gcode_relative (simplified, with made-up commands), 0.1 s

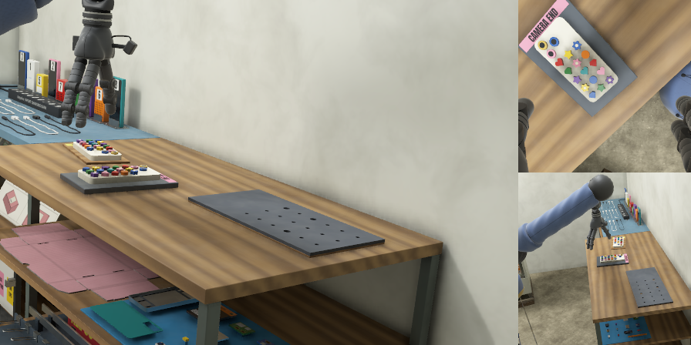R 635 -477 165, 1 0 -100, -92 39 -1, 152, tips 0 -92 177, 15 91 178, -15 91 178. Base. Camera -1001 -502 429, 95 -20 -22, -18 -98 9

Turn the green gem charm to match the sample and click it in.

M2
